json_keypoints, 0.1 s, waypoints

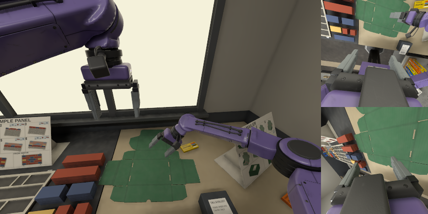R 555 -37 974, 0 64 -77, -7 -77 -63, 94. L 416 85 1295, 0 0 -100, 0 -100 0, 94. Base. Head -5 29. Camera 141 -8 1457, 87 -8 -48, -9 -100 0
{"right": {"points": [555.4, -112.9, 1067.1, 559.0, 7.2, 1010.5, 550.8, -80.6, 938.3]}, "left": {"points": [415.5, 85.2, 1414.8, 415.5, 28.3, 1294.8, 415.5, 142.3, 1294.9]}, "base": [0.0, 0.0, 0.000], "head": [-0.087, 0.503]}

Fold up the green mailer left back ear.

{"right": {"points": [557.5, -108.2, 1038.4, 565.4, 14.0, 986.9, 559.6, -70.9, 911.0]}, "left": {"points": [415.2, 85.6, 1415.2, 415.2, 28.6, 1295.2, 415.2, 142.6, 1295.2]}, "base": [0.9, 0.0, 0.000]}
